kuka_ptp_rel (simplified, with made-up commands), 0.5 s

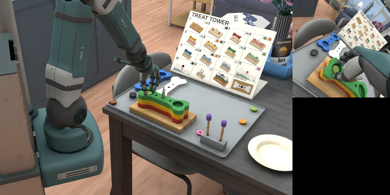R joints -34 8 137 -1 0, 411 254 106, 0 0 -100, 83 56 0, 34, tips 15 22 125, 24 71 126, 7 71 126. Torso joints 518. Base. Camera -29 -864 834, 30 79 -54, 94 -35 2

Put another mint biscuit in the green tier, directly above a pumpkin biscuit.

PTP_REL {A1 -0.08, A2 0.02, A3 0.38, A4 -3.60, A5 0.05}
GRIP(33.3)
SET_index({index_x -0.2, index_y -1.6, index_z -1.0})
